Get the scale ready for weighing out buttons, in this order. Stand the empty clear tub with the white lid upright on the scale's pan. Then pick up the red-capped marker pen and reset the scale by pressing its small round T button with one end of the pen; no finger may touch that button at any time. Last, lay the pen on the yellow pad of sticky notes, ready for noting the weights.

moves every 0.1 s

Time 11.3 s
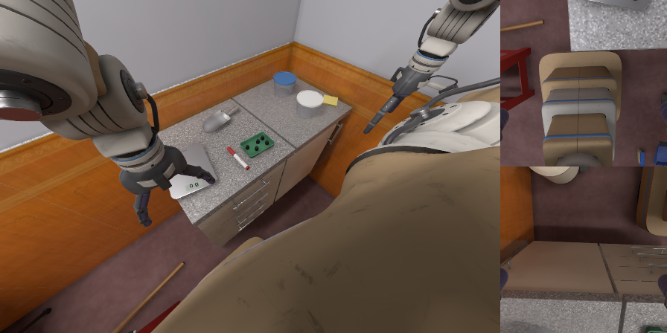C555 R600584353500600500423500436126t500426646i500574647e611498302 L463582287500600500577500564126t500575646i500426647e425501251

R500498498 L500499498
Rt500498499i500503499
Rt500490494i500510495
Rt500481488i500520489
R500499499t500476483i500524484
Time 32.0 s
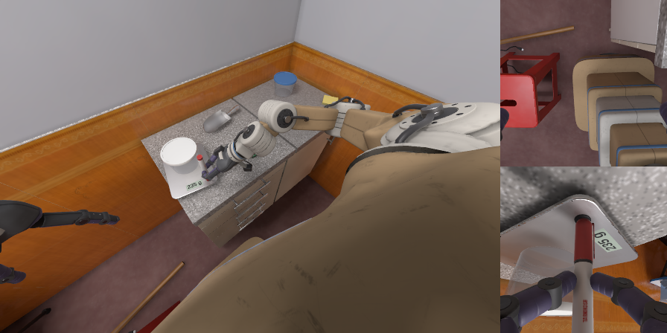C555 R464616328430570510485499401009t500486644i500512645e565575339 L418582265500600500577500564126t500575646i500426647e393494219

R500496499
R500488499
R503482502501500500500
R508480506503499499500
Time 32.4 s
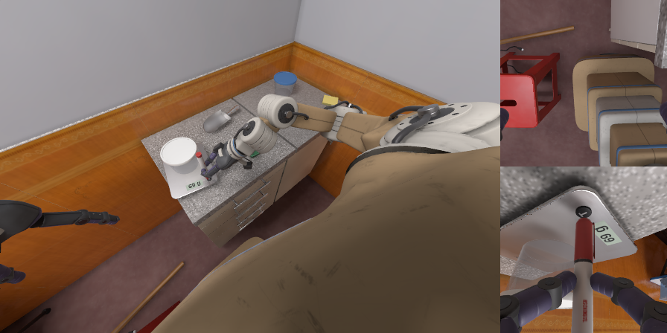C555 R465611329430570510485499401009t500486644i500512645e564576339 L418581265500600500577500564126t500575646i500426647e393494219

R517482513508498498500
R527488521512497497500
R535491528515495496500
R542491535518494495500
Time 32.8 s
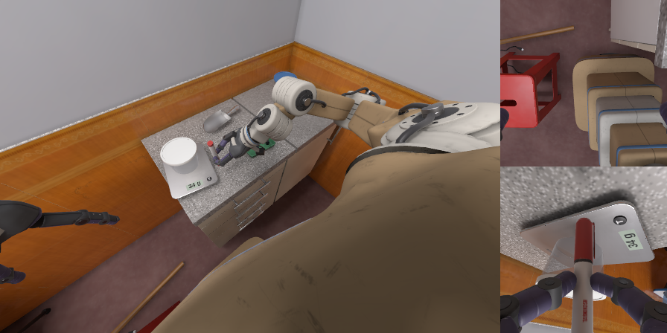C555 R476606338432571519490517402009t500486644i500512645e574568341 L418582264500600500577500564126t500575646i500426647e393494219

R545491537519494494500
R547490538520494492500
R545490537519494491500
R545490537518494490500
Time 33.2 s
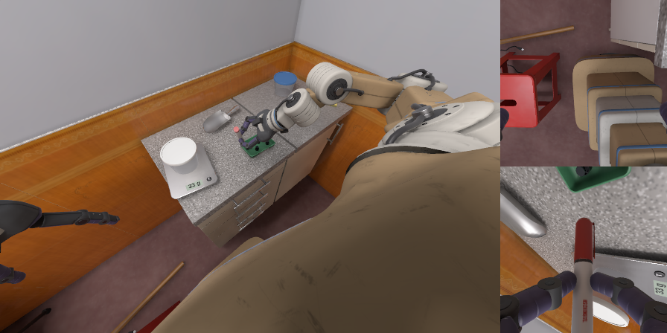C555 R496602355438571533503544410009t500486644i500512645e594554336 L418581265500600500577500564126t500575646i500426647e393494219

R546490538518494489500
R546490538518494489500
R546490537517494488500
R545490537516494486500
